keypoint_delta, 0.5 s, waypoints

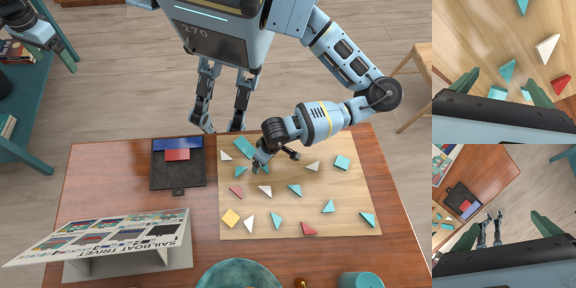R -451 510 516, 0 100 0, -91 0 41, 110. L 158 868 370, 0 100 0, -70 0 -72, 102. Camera 918, -2 89 45, 100 2 0

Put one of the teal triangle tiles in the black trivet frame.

R500500500 L501510495529500527474499474
